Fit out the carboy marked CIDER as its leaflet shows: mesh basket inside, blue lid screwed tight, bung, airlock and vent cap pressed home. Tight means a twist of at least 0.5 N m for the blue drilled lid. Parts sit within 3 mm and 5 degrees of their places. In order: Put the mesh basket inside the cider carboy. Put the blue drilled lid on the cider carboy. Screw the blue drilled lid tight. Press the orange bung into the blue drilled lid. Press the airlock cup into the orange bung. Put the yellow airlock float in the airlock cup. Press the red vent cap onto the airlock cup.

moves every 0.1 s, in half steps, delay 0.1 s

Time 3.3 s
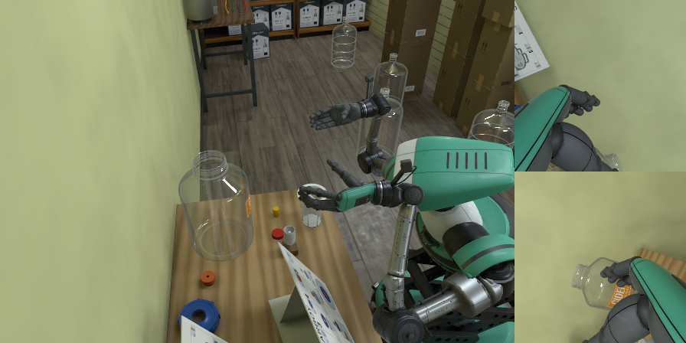C538 R548670531441486421421529554096t515488623i521606624m504606625r487607622l472604602e606752576 L528653435424484564565487574096t515512623i521394624m504394625r487393622l472396602e573727377

hold
R503494501 L503492501e498502511
R505480502e499486496 L507480502e499502534
R507466502499500503500e500474494 L509464501499500503500e504496547
R509454501e504462494 L509452501e511488549
R506448500e505452496 L504448501e514478552
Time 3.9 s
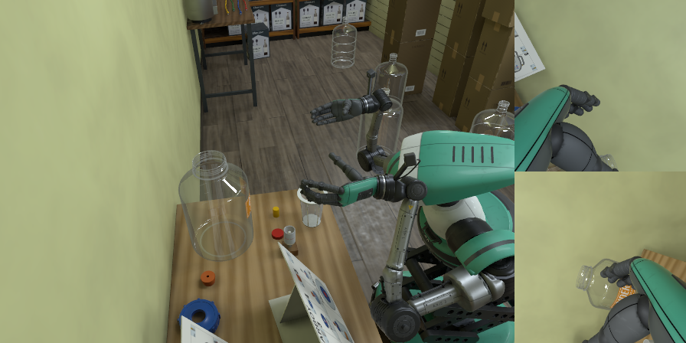C538 R550664531441485421421528554096t515488623i521606624m504606625r487607622l472604602e606748576 L530647435425484564566488574096t515512623i521394624m504394625r487393622l472396602e572727383

R503446501e508448497 L504444501e518470547
R501452502500500500500e511454494 L502450499e522472539
R500456500e512458492 L499458498e524474532
R500458500e512460492 L498462501e526474527
R500460500e512462492 L498460501e526472525
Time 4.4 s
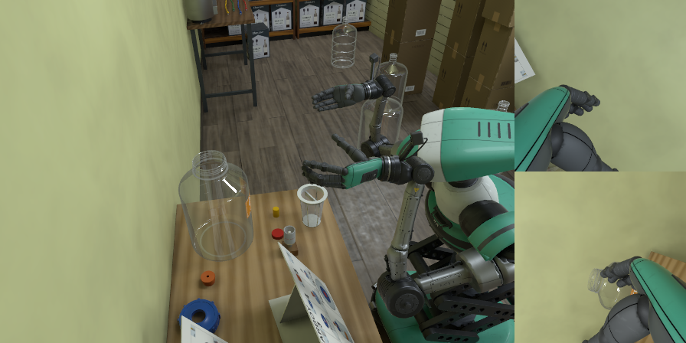C538 R550652532441484421420528554096t515488623i521606624m504606625r487607622l472604602e608735575 L531634435425484564566488574096t515512623i521394624m504394625r487393622l472396602e578719394

R500458500e513458494 L499458498e525470529
R500460500e512458492 L499460498e525472529
R498460501e510460492 L498462501e525470529
R497462499e510460492 L496464499e524470532
R496462499e510460492 L496464499e523470535
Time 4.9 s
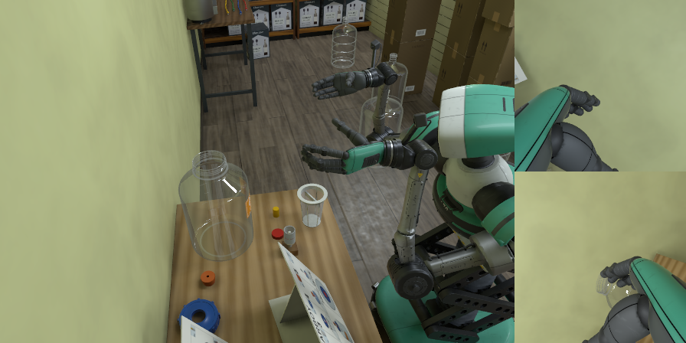C538 R550639531441485421420528554096t515488623i521606624m504606625r487607622l472604602e611724572 L530622435425484564566488574096t515512623i521394624m504394625r487393622l472396602e584711402

R496464501499502498500e507462491 L496466499e524472538
R498470501e508468487 L495472498e527476541
R497482499501500497500e511480482 L495484498501498497500e530484543
R495494498e506492485 L496496499e521494541
Re500500494 L496502499e507502527
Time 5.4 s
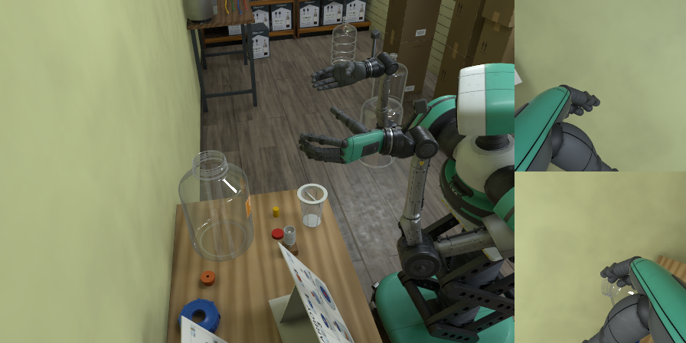C538 R549632531441486421421529554096t515488623i521606624m504606625r487607622l472604602e613715569 L529615435425484564566487574096t515512623i521394624m504394625r487393622l472396602e592704412

Le499502511
hold
hold
E501501
E509513
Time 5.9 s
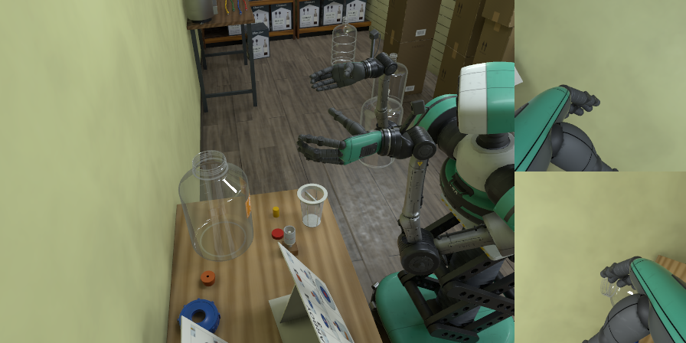C538 R548632531441486421421529554096t515488623i521606624m504606625r487607622l472604602e613715568 L528616435424484564565487575096t515512623i521394624m504394625r487393622l472396602e593704415

E526537
E542561
E548569
E537554
hold
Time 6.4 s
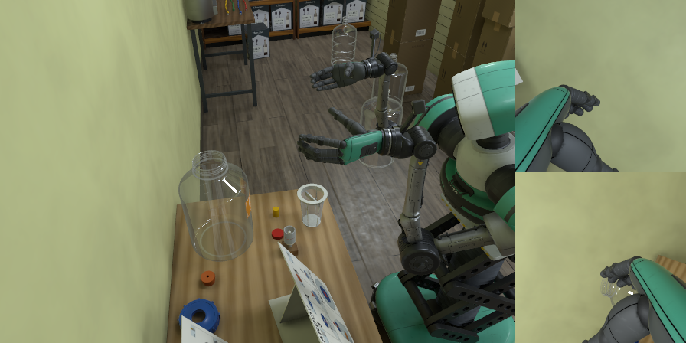C538 R548632531441486421421529554096t515488623i521606624m504606625r487607622l472604602e613715568 L528615435424484564565487575096t515512623i521394624m504394625r487393622l472396602e593704415

hold
hold
hold
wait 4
Ri501500500r500487501l500497502
Ri502500500m501500500r500460494l502476507
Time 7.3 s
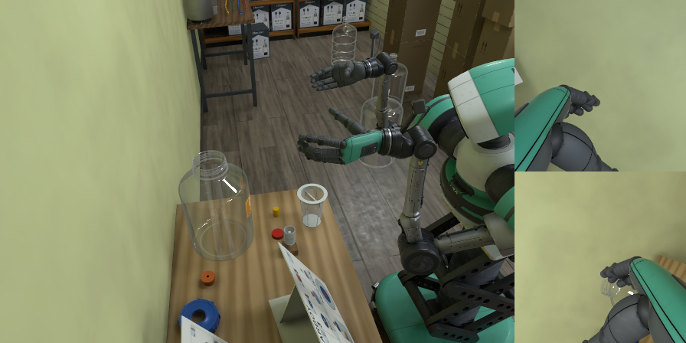C538 R549632531441486421421529554096t515488623i521606624m504606625r487606622l472604602e613715568 L528615435424484564565487575096t515512623i521394624m504394625r487393622l472396602e593704415

Rm502500500r502439468l506444494
Ri502500500m502500500r503448451l507438465
Rr502474452l505460454
Rr501495473l502489463
Rr500500490l500500487
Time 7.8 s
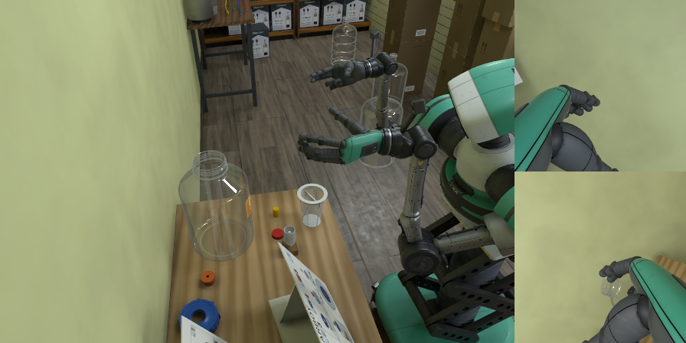C538 R549632531441486421421529554096t515488623i524605624m506606625r490540572l479537569e613715568 L528615435424484564565487575096t515512623i521394624m504394625r487393622l472396602e593704415

Rt500501500i500497501m500499500r500500497l500501494
R500506500504498502500t500506501i500490501m500493500
R498514498510496501500t500511501i500485501m500488500
R495526495518492502500t500515501i500488500m500488500
R493538491527488503500t500513501i500490500m500488500
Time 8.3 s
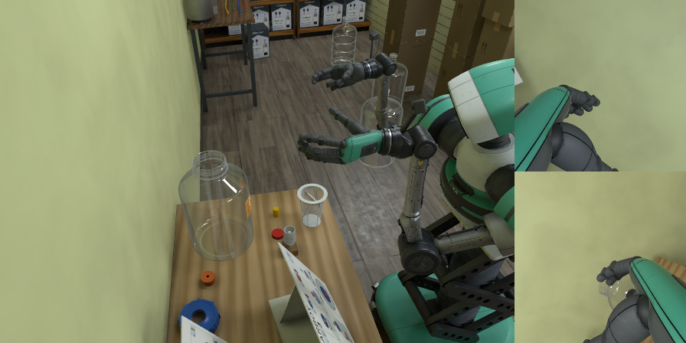C538 R548635531443490419420526554084t515496624i524593626m506598625r490540566l478539559e614716568 L528615435424484564565487575096t515512623i521394624m504394625r487393622l472396602e593704415

R491544491532486502500t500512500i500489500m500488500
R491548491534486502500t500513500i500489500m500488500
R489548491535486504500t500511500i500489500m500488500
R487548490535484504500t500511500i500488500m500488500
R487548490535484504500t500509500i500487500m500488500
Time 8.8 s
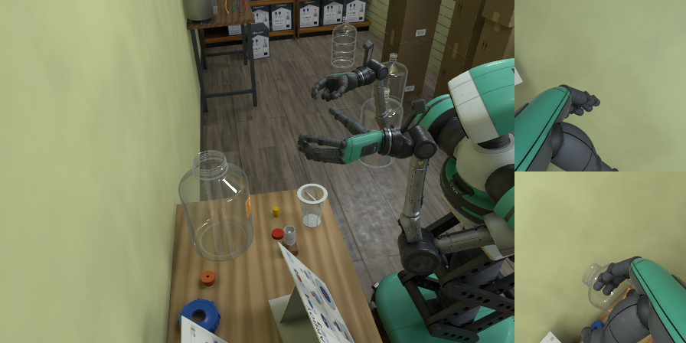C538 R546648528454515413412509548048t515515625i524577626m506579625r490540566l478539559e618720566 L528615435424484564565487575096t515512623i521394624m504394625r487393622l472396602e593704415

R485548490533484504500t500509500i500487500m500488500
R484548488533486504500t500510500i500494500m500488500
R482548488534486502500t500511500i500495500m500495500
R482546486534484502500t500505500m500495500
R480546486535484504500t500505500
